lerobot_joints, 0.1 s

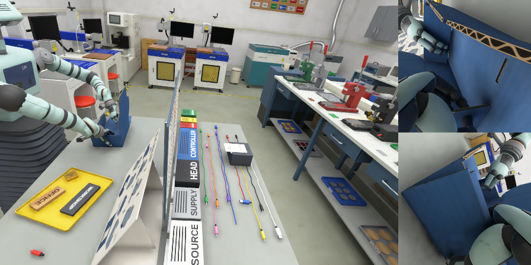R joints 91 50 -115 90 2 11 48, 535 -97 873, 40 11 -91, -5 99 10, 29, tips 13 22 104, 18 63 105, 3 62 105. L joints 44 49 -54 106 51 -50 -8, 522 118 876, 57 13 -81, -22 98 0, 0, tips 12 -28 90, 17 -39 89, 5 -40 53. Torso joints 276. Base. Camera 921 -1039 1538, 7 86 -51, 99 -2 11
{"right_j1.pos": 90.5, "right_j2.pos": 49.7, "right_j3.pos": -115.0, "right_j4.pos": 89.7, "right_j5.pos": 2.3, "right_j6.pos": 10.9, "right_j7.pos": 47.9, "right_grip.pos": 35, "right_thumb_x.pos": 12.8, "right_thumb_y.pos": 21.5, "right_thumb_z.pos": 103.9, "right_index_x.pos": 17.8, "right_index_y.pos": 63.0, "right_index_z.pos": 105.2, "right_middle_x.pos": 3.2, "right_middle_y.pos": 62.4, "right_middle_z.pos": 105.1, "left_j1.pos": 44.4, "left_j2.pos": 48.7, "left_j3.pos": -53.9, "left_j4.pos": 106.4, "left_j5.pos": 50.8, "left_j6.pos": -49.9, "left_j7.pos": -8.3, "left_grip.pos": 0, "left_thumb_x.pos": 12.3, "left_thumb_y.pos": -28.0, "left_thumb_z.pos": 90.1, "left_index_x.pos": 17.0, "left_index_y.pos": -39.3, "left_index_z.pos": 89.1, "left_middle_x.pos": 5.3, "left_middle_y.pos": -39.8, "left_middle_z.pos": 52.9, "t1.pos": 275.5, "forward.pos": 0.0, "left.pos": 0.0, "turn_left.pos": 0.0}

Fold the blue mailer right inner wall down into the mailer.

{"right_j1.pos": 87.7, "right_j2.pos": 50.8, "right_j3.pos": -111.9, "right_j4.pos": 88.1, "right_j5.pos": 0.8, "right_j6.pos": 15.0, "right_j7.pos": 44.9, "right_grip.pos": 12, "right_thumb_x.pos": 13.0, "right_thumb_y.pos": 29.7, "right_thumb_z.pos": 101.9, "right_index_x.pos": 17.8, "right_index_y.pos": 55.0, "right_index_z.pos": 104.2, "right_middle_x.pos": 3.2, "right_middle_y.pos": 57.4, "right_middle_z.pos": 104.1, "left_j1.pos": 44.0, "left_j2.pos": 48.4, "left_j3.pos": -54.1, "left_j4.pos": 105.6, "left_j5.pos": 50.4, "left_j6.pos": -48.9, "left_j7.pos": -9.0, "left_grip.pos": 0, "left_thumb_x.pos": 19.0, "left_thumb_y.pos": -47.0, "left_thumb_z.pos": 79.0, "left_index_x.pos": 18.8, "left_index_y.pos": -28.3, "left_index_z.pos": 81.1, "left_middle_x.pos": 5.4, "left_middle_y.pos": -38.3, "left_middle_z.pos": 53.7, "t1.pos": 275.1, "forward.pos": 0.0, "left.pos": -0.1, "turn_left.pos": 0.0}
